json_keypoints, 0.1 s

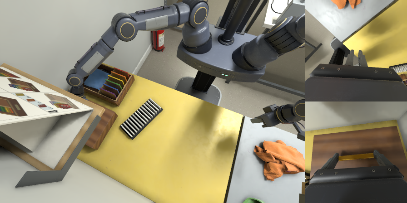R 702 -567 93, 61 -1 -79, -2 -100 0, 109. L 370 249 152, -9 -19 -98, 75 -66 7, 14. Base. Camera 740 -70 801, -36 -21 -91, -43 90 -4
{"right": {"points": [628.9, -565.9, 188.0, 703.9, -502.8, 93.3, 700.9, -632.0, 93.1]}, "left": {"points": [380.1, 271.8, 269.3, 382.6, 237.4, 153.2, 357.2, 259.7, 150.9]}, "base": [0.0, 0.0, 0.000]}

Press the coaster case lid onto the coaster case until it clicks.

{"right": {"points": [631.4, -566.5, 185.7, 706.6, -503.6, 91.0, 703.6, -632.8, 91.0]}, "base": [0.1, 0.0, 0.000]}
